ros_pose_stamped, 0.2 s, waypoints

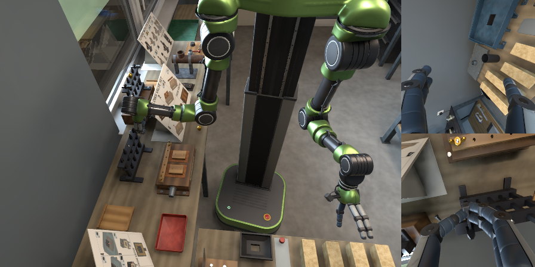R 169 -615 194, 11 -7 -99, 99 10 10, 0, tips 0 -10 144, 12 8 147, -12 6 146. L 469 358 275, 78 28 -56, -50 -27 -83, 126, tips 0 75 145, 12 -74 147, -12 -74 147. Base. Camera 915 0 1214, -60 -23 -77, -29 96 -6
right_pose: {position: {x: 0.1695, y: -0.6153, z: 0.1937}, orientation: {x: 0.670, y: 0.740, z: 0.011, w: 0.061}}
right_gripper: {position: 0.0000}
right_thumb: {thumb_x: 0.0000, thumb_y: -0.0096, thumb_z: 0.1437}
right_index: {index_x: 0.0115, index_y: 0.0080, index_z: 0.1467}
right_middle: {middle_x: -0.0115, middle_y: 0.0065, middle_z: 0.1458}
left_pose: {position: {x: 0.4694, y: 0.3579, z: 0.2749}, orientation: {x: -0.742, y: 0.478, z: -0.286, w: 0.372}}
left_gripper: {position: 0.1261}
left_thumb: {thumb_x: 0.0000, thumb_y: 0.0752, thumb_z: 0.1454}
left_index: {index_x: 0.0115, index_y: -0.0740, index_z: 0.1466}
left_middle: {middle_x: -0.0115, middle_y: -0.0740, middle_z: 0.1466}
base: {forward: 0.0000, left: 0.0000, turn_left: 0.000}

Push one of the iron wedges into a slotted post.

right_pose: {position: {x: 0.1702, y: -0.6201, z: 0.1930}, orientation: {x: 0.670, y: 0.740, z: 0.011, w: 0.061}}
right_thumb: {thumb_x: 0.0000, thumb_y: 0.0175, thumb_z: 0.1277}
right_index: {index_x: 0.0115, index_y: -0.0209, index_z: 0.1297}
right_middle: {middle_x: -0.0115, middle_y: -0.0183, middle_z: 0.1309}
left_pose: {position: {x: 0.4693, y: 0.3580, z: 0.2749}, orientation: {x: -0.743, y: 0.478, z: -0.286, w: 0.372}}
left_index: {index_x: 0.0115, index_y: -0.0741, index_z: 0.1465}
left_middle: {middle_x: -0.0115, middle_y: -0.0741, middle_z: 0.1465}
base: {forward: -0.0002, left: 0.0000, turn_left: 0.000}
